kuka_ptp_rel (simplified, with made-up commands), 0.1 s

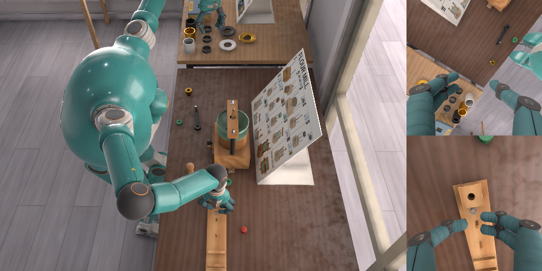R joints 105 95 -106 123 -91 61 -125, 390 -353 46, 0 0 -100, 99 -12 0, 19, tips 0 -19 130, 12 18 131, -12 17 130. L joints 122 101 -66 120 -57 107 -96, 348 317 345, 1 -1 -100, -85 -52 0, 55, tips 0 37 145, 12 -36 147, -12 -36 146. Torso joints 430. Base. Camera 413 -934 1221, -6 62 -79, 100 5 -3

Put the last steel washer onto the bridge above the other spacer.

R: PTP_REL {A1 -0.63, A2 -0.30, A3 -0.15, A4 -0.15, A5 -0.56, A6 -0.62, A7 0.22}
R: GRIP(18.6)
L: GRIP(55.5)
